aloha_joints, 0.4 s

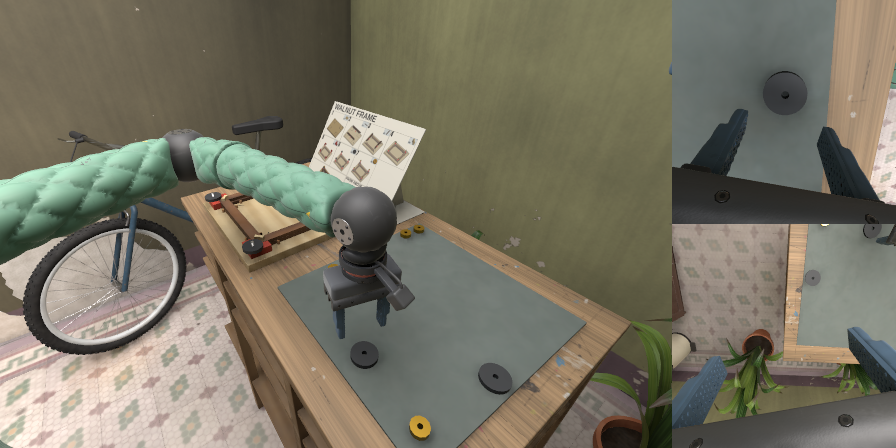R joints 126 60 -92 98 -67 115 -137, 678 -420 483, 0 0 -100, 0 100 0, 110. L joints 86 19 -87 115 -93 93 -26, 588 -118 79, 0 0 -100, -85 52 0, 64. Torso joints 605. Base. Camera 284 -330 519, 64 55 -54, 64 -77 -3
[1.509, 0.335, -1.512, 2.012, -1.616, 1.629, -0.446, 0.58, 2.199, 1.048, -1.611, 1.712, -1.171, 2.012, -2.394, 1.00, 0.605, 0.000, 0.000, 0.000]

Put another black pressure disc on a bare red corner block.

[1.498, 0.317, -1.525, 2.010, -1.632, 1.617, -0.430, 0.58, 2.199, 1.047, -1.611, 1.712, -1.171, 2.012, -2.394, 1.00, 0.604, 0.000, 0.000, -0.001]
